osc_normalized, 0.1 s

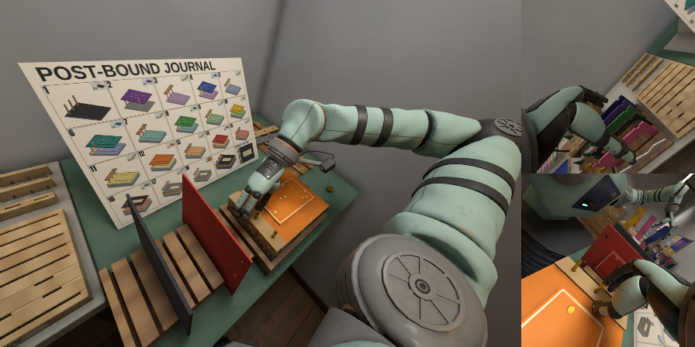R 341 -251 96, -8 13 -99, -5 99 14, 29, tips 14 20 104, 18 62 105, 3 62 105. L 431 270 233, 0 0 -100, -100 0 0, 81, tips 13 10 103, 18 -89 104, 3 -90 105. Base. Head -44 32. Camera 221 -63 413, 42 -59 -69, -66 -72 22

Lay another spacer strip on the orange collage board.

[0.001, -0.002, 0.016, 0.000, 0.000, 0.000, 0.23, -0.006, -0.006, -0.001, 0.000, 0.000, 0.000, 0.000, 0.000, 0.000, 0.000, 0.000, 0.000, 0.000, 0.000, 0.000, -1.00, 0.000, 0.000, 0.000, 0.000, 0.000, 0.000, 0.000, 0.000, 0.000, 0.000, 0.000, 0.000, 0.000, 0.000]
